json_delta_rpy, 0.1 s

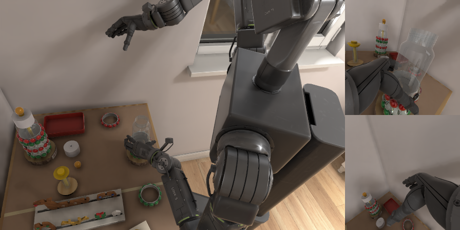R 501 -170 480, 39 59 -71, 83 -56 0, 81, tips 13 -10 103, 18 89 104, 3 90 105, -11 90 102, -24 88 86. L 365 -70 114, 27 -79 -55, -96 -26 -11, 81, tips 12 15 101, 19 -95 101, 4 -98 101, -11 -100 96, -23 -88 86. Base. Camera 203 464 915, 7 -66 -74, -96 -26 14

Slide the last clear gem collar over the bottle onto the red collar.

{"left": {"position": {"x": -2.2, "y": 6.9, "z": 8.6}, "thumb": {"thumb_x": 0.0, "thumb_y": -1.9, "thumb_z": 1.7}, "index": {"index_x": 0.5, "index_y": 2.4, "index_z": 2.1}, "middle": {"middle_x": -1.0, "middle_y": 1.4, "middle_z": 1.2}, "ring": {"ring_x": 0.0, "ring_y": 1.2, "ring_z": 1.2}}}
